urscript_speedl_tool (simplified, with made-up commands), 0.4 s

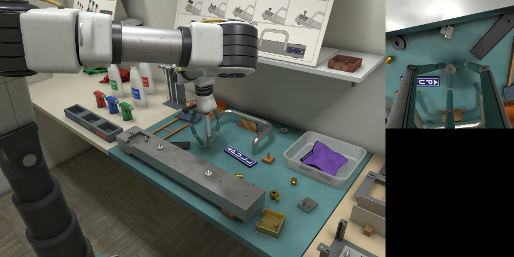R 6 631 923, 0 100 0, -11 0 99, 25, tips 0 -17 198, 16 9 199, -18 10 199. Base. Camera 672, -4 52 85, 100 8 0

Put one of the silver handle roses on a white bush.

speedl(in_tool([0.211, -0.039, -0.108, 0.00, 0.00, 0.00]), a=5)
rq_move(241)
set_thumb([0.000, 0.000, 0.000])
set_index([0.000, 0.000, 0.000])
set_middle([0.000, 0.000, 0.000])
set_base([0.000, 0.000, 0.000])
